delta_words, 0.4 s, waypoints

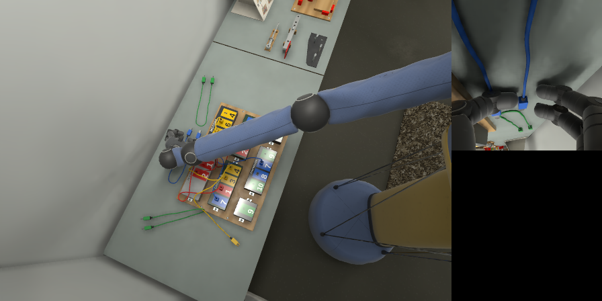R -244 1143 451, 5 78 62, -92 -20 33, 24, tips 0 -24 158, 15 22 160, -15 22 160. Base. Camera 2005, -5 95 32, 100 5 0

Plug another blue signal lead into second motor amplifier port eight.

R right 7 down 1 away 15 tipaway 0 close 1t500500500i500500500m500500500 B500501500
